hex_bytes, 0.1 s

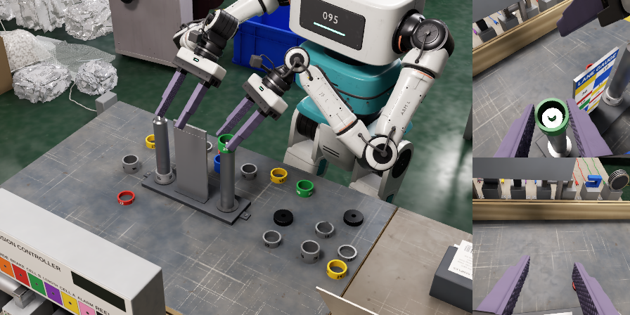R -154 899 1307, -49 71 -51, -72 0 69, 62. L -16 953 1294, -65 70 -30, -42 0 91, 45. Base. Camera 1187, 0 62 79, 100 -1 0

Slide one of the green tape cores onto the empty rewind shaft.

8008008008008008008447677FF898800800800B12800800800
